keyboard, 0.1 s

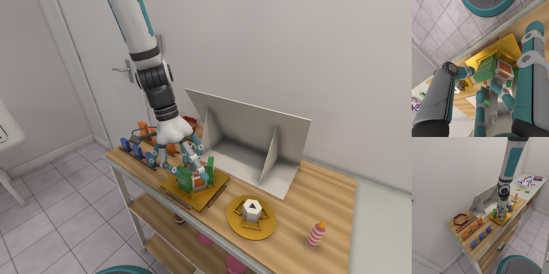R -69 363 399, 21 96 -18, 58 2 81, 45, tips 0 -31 146, 108 -35 134, 18 24 146, -19 25 146, -107 -35 134. Base. Camera 497, -1 55 83, 100 2 0

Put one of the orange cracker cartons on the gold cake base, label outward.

> a6 r20 w5 i1 j1 index 1 0 -1
